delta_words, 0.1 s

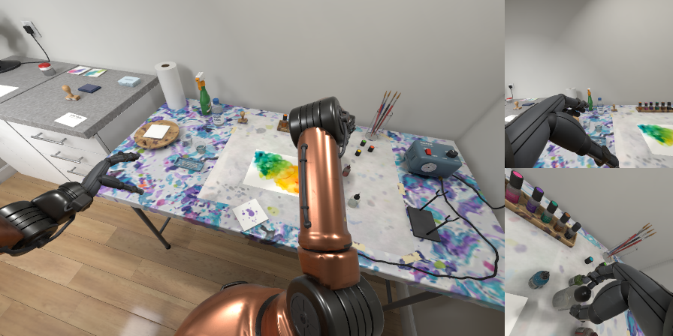R 347 589 632, -1 100 -2, 68 2 73, 38, tips 12 14 105, 20 64 105, 5 65 105, -8 33 55. L -290 394 332, 66 60 45, 29 35 -89, 81, tips 13 10 103, 18 -89 104, 3 -89 105, -11 -90 102. Camera 678, 0 75 66, 100 0 0

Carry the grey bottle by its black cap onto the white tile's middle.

R left 1 up 2 away 1 ccw 18t500500500i500500500m500500500r500500500 L right 0
